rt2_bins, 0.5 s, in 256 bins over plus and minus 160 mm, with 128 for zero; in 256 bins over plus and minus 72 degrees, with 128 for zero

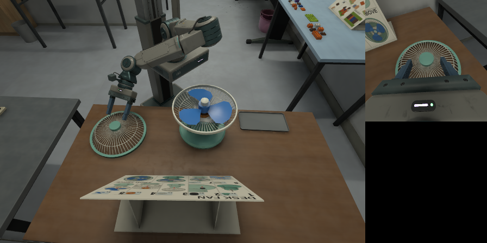R 299 -538 840, 32 -73 -60, -91 -40 1, 74. Base. Camera 873 -643 1430, -46 39 -79, 68 74 -3

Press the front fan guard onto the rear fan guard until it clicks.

0 136 110 108 128 128 128 83 128 128 128
